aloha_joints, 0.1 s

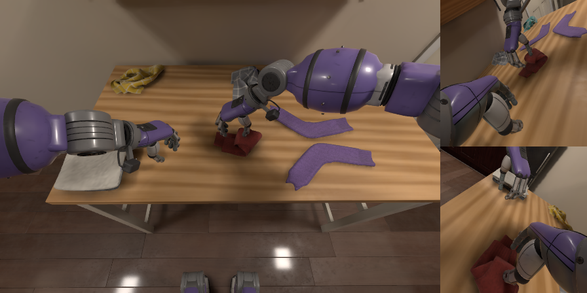R joints 103 34 -101 88 96 -45 -30, 506 -47 842, -2 -12 -99, 19 97 -12, 47, tips 15 16 125, 21 78 126, 4 78 125, -13 79 121. L joints 108 64 -113 128 37 -41 52, 420 150 862, 0 -1 -100, -82 57 -1, 32, tips 15 -23 124, 21 -70 125, 4 -70 125, -13 -70 121. Torso joints 437. Base. Head 0 57. Camera 154 0 1306, 54 0 -84, 0 -100 0
[1.880, 1.118, -1.971, 2.237, 0.647, -0.716, 0.913, 0.33, 0.015, -0.023, 0.124, 0.021, -0.070, 0.125, 0.004, -0.070, 0.125, -0.013, -0.070, 0.121, 1.806, 0.588, -1.760, 1.537, 1.672, -0.789, -0.528, 0.49, 0.015, 0.016, 0.125, 0.021, 0.078, 0.126, 0.004, 0.078, 0.125, -0.013, 0.079, 0.121, 0.437, 0.000, 0.000, 0.000, -0.001, 0.999]

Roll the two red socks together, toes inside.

[1.882, 1.118, -1.971, 2.237, 0.648, -0.717, 0.912, 0.33, 0.015, -0.024, 0.124, 0.021, -0.070, 0.125, 0.004, -0.070, 0.125, -0.013, -0.070, 0.121, 1.762, 0.625, -1.717, 1.545, 1.729, -0.727, -0.614, 0.49, 0.015, 0.016, 0.125, 0.021, 0.078, 0.126, 0.004, 0.078, 0.125, -0.013, 0.079, 0.122, 0.437, 0.000, 0.000, 0.000, -0.002, 0.998]
